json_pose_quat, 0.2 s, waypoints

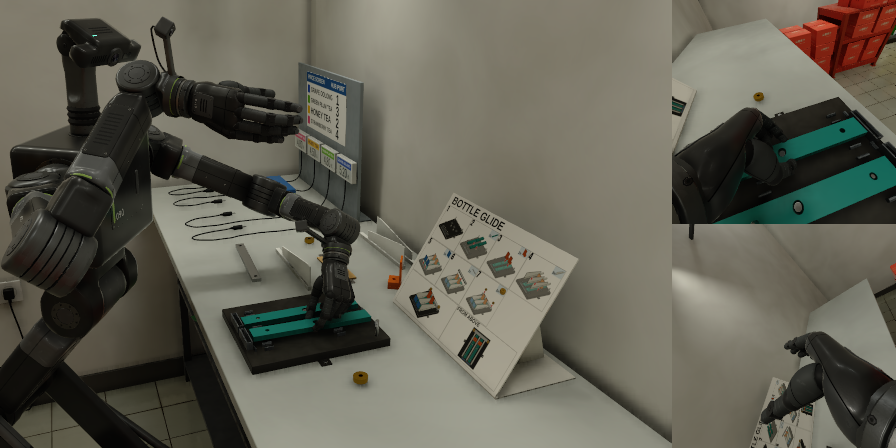R 471 -246 546, 83 54 -11, 54 -84 -8, 96, tips 15 -12 123, 21 106 124, 4 106 125, -13 107 122, -28 104 102. L 490 -36 41, -41 -22 -88, -51 86 2, 17, tips 15 -25 124, 15 -68 125, 6 -45 63, -10 -43 55, -22 -42 51. Base. Camera 688 -1245 721, -12 93 -35, 99 13 2
{"right": {"position": [0.471, -0.246, 0.546], "rotation": [0.217, -0.722, -0.181, -0.631], "gripper": 0.096, "thumb": [0.015, -0.012, 0.123], "index": [0.021, 0.106, 0.124], "middle": [0.004, 0.106, 0.125], "ring": [-0.013, 0.107, 0.122], "little": [-0.028, 0.104, 0.102]}, "left": {"position": [0.490, -0.036, 0.041], "rotation": [0.234, 0.260, -0.935, 0.053], "gripper": 0.017, "thumb": [0.015, -0.025, 0.124], "index": [0.015, -0.068, 0.125], "middle": [0.006, -0.045, 0.063], "ring": [-0.010, -0.043, 0.055], "little": [-0.022, -0.042, 0.051]}, "base": [0.000, 0.000, 0.000]}

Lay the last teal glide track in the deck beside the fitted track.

{"left": {"position": [0.490, -0.035, 0.036], "gripper": 0.002, "thumb": [0.017, -0.043, 0.119], "index": [0.018, -0.050, 0.119], "middle": [0.006, -0.044, 0.064], "ring": [-0.010, -0.043, 0.056], "little": [-0.021, -0.041, 0.051]}}
